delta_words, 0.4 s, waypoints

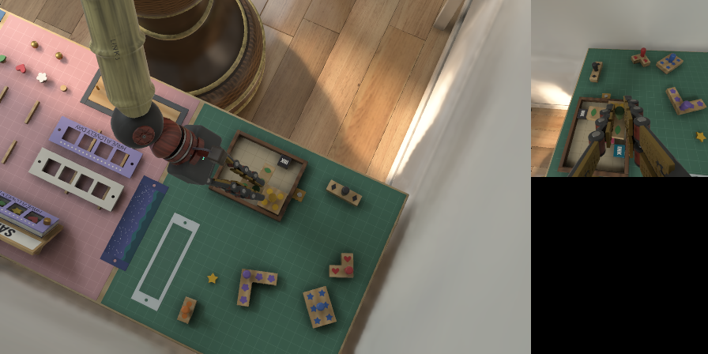R -16 1193 249, 65 73 -22, -32 0 -95, 14. Base. Camera 1310, 1 98 22, 100 -1 0

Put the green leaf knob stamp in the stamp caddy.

R left 7 down 9 away 2 ccw 3 tipright 1 close 14 B500500500
